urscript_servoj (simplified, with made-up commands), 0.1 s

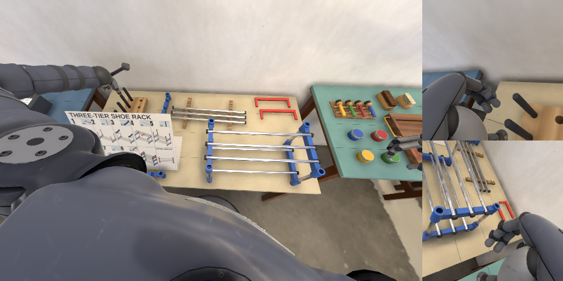R joints 43 79 -39 95 112 -73 -56, 470 -399 343, 0 0 -100, 42 91 0, 36, tips 15 21 124, 24 72 126, 6 72 125, -10 40 66, -21 40 60. L joints 63 86 -99 82 33 -44 103, 431 703 179, 10 12 -99, -42 -90 -15, 32, tips 15 -23 124, 23 -70 125, 6 -70 125, -10 -40 66, -21 -39 59. Torso joints 760. Base. Head 25 63. Camera 107 27 751, 41 19 -89, 42 -91 0
right: servoj([0.7436, 1.3746, -0.6795, 1.6592, 1.9609, -1.2747, -0.9849])
right: rq_move(159)
right: set_thumb([0.015, 0.021, 0.124])
right: set_index([0.024, 0.072, 0.126])
right: set_middle([0.006, 0.072, 0.125])
right: set_ring([-0.010, 0.040, 0.066])
right: set_little([-0.021, 0.040, 0.060])
left: servoj([1.0962, 1.5029, -1.7283, 1.4389, 0.5771, -0.7673, 1.7920])
left: rq_move(170)
left: set_thumb([0.015, -0.023, 0.124])
left: set_index([0.023, -0.070, 0.125])
left: set_middle([0.006, -0.070, 0.125])
left: set_ring([-0.010, -0.040, 0.066])
left: set_little([-0.021, -0.039, 0.059])
set_torso([0.760])
set_base([0.000, 0.000, 0.0000])
set_head([0.4371, 1.1000])

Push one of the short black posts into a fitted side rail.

right: servoj([0.7429, 1.3750, -0.6798, 1.6590, 1.9614, -1.2741, -0.9859])
right: rq_move(160)
right: set_thumb([0.015, 0.020, 0.124])
right: set_middle([0.005, 0.072, 0.125])
right: set_little([-0.021, 0.040, 0.059])
left: servoj([1.1895, 1.4558, -1.8907, 1.3658, 0.5453, -0.7144, 1.8742])
left: rq_move(169)
left: set_thumb([0.015, -0.024, 0.124])
left: set_index([0.024, -0.071, 0.126])
set_base([0.000, 0.000, -0.0001])
